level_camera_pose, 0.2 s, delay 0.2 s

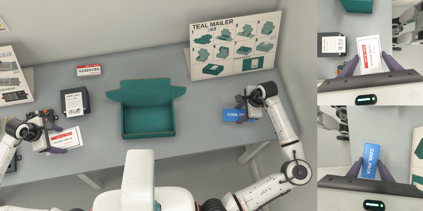R 346 1310 489, -17 99 0, 2 0 100, 58. L -414 1310 373, 32 94 10, 30 0 -95, 90. Base. Camera 1427, 0 93 38, 100 0 0
R587828372483599500502500600058 L397827343532594510530500405090 B500500500

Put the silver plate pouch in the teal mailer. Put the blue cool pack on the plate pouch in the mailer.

R556827372483598500499500600055 L424827352534594508523500403088
